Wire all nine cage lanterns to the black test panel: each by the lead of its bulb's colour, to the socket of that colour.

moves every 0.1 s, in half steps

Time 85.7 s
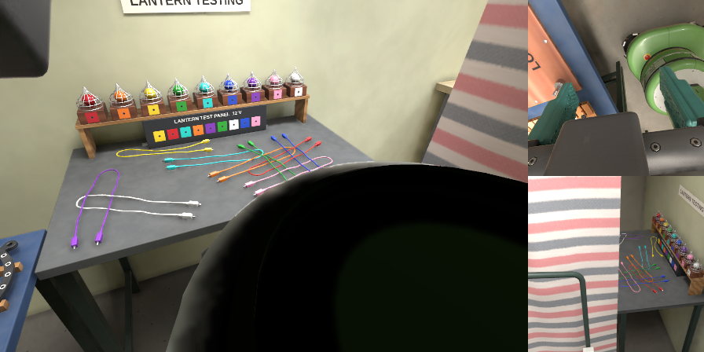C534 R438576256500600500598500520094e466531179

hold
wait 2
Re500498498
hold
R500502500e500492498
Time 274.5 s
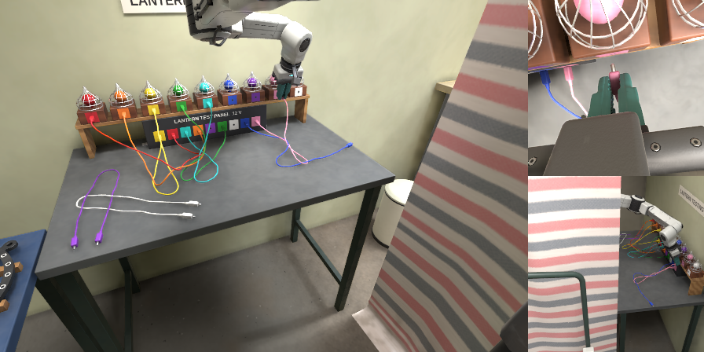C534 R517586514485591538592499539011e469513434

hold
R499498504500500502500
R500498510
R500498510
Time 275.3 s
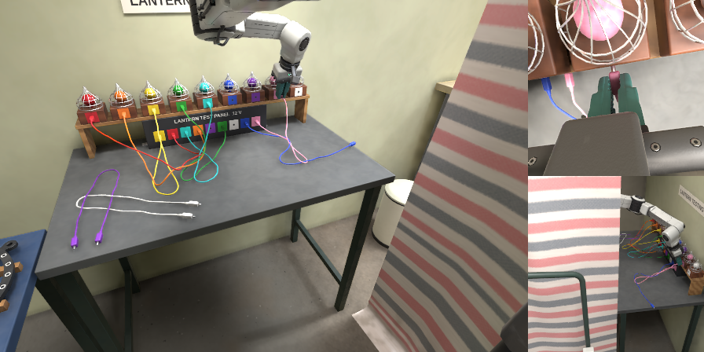C534 R517586517484591537592500539011e471513435

R492498517
R490500518
R492500517
hold
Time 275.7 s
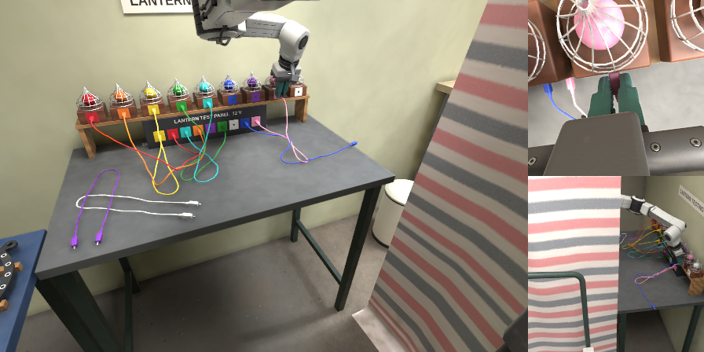C534 R516586518484592536592501539011e472514436

hold
hold
hold
hold
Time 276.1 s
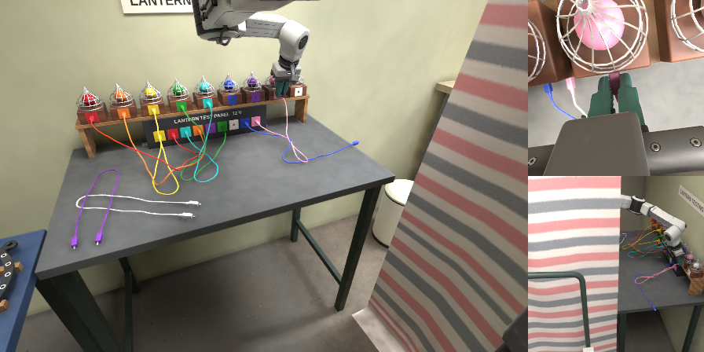C534 R516586518484592536592501539011e472513436

R490500516
hold
hold
hold
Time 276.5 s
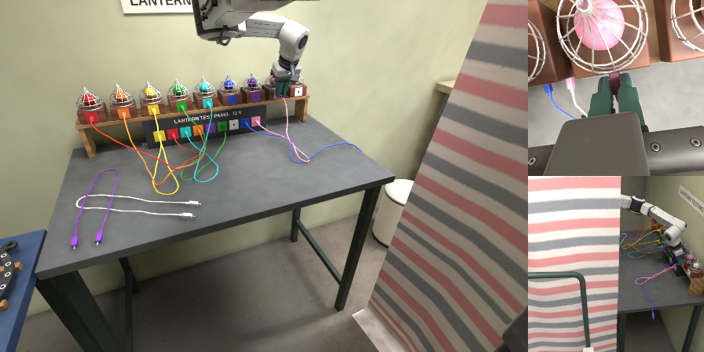C534 R516586518485592535592501539011e472514436

hold
hold
hold
hold
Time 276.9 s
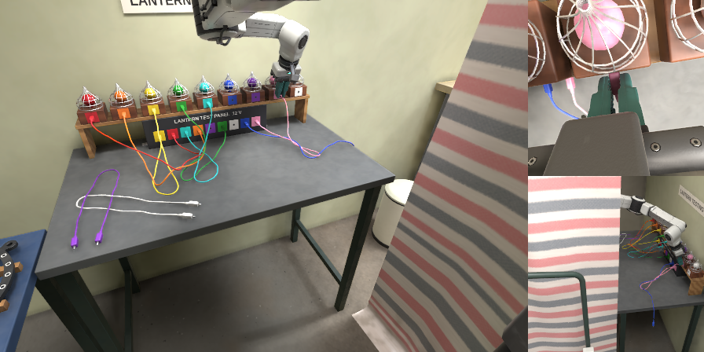C534 R516586518485592535592501539011e472514436

hold
hold
hold
hold
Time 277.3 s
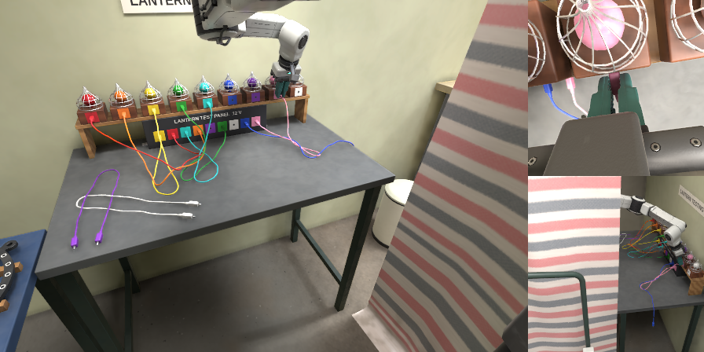C534 R516586518485592535592500539011e472514436

hold
hold
hold
hold
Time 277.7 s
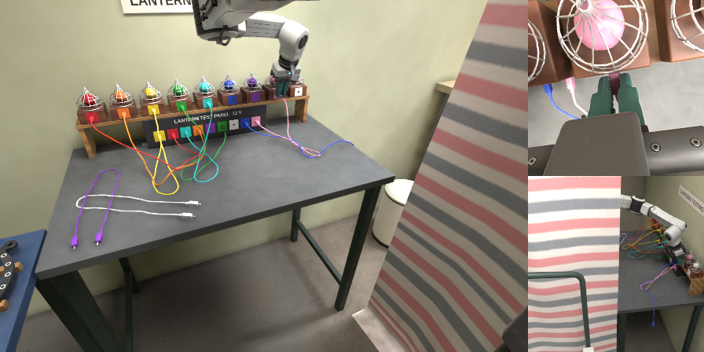C534 R516586518485592535592500539011e472514436

hold
R494500509e498494502
R497502503507498504511e498492502
hold
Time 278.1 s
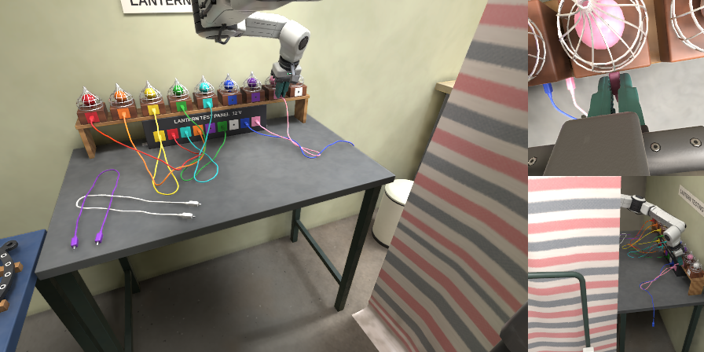C534 R516586518484591537592501539011e472513436

R497500503504500501500
R497500503
hold
hold
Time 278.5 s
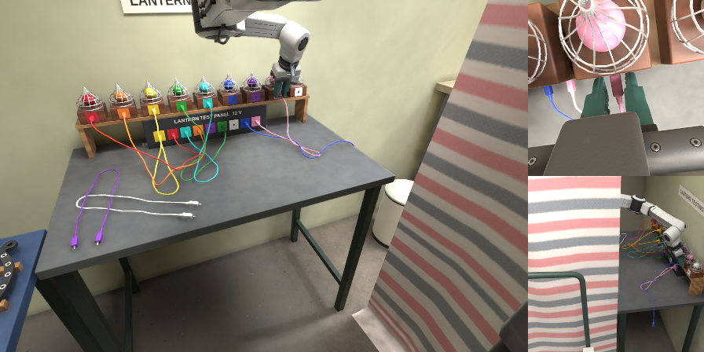C534 R516586519484591538592500539022e472513436

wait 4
R502500498
hold
hold
hold
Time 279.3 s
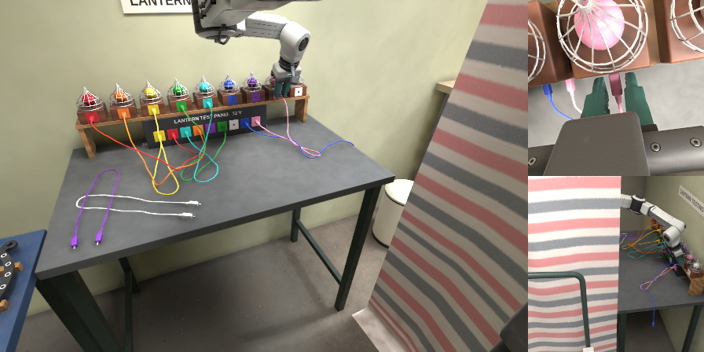C534 R516586518484591538592500539022e472513436

R500482490
R499466475
R493458449500506500500
R487462423500516500500
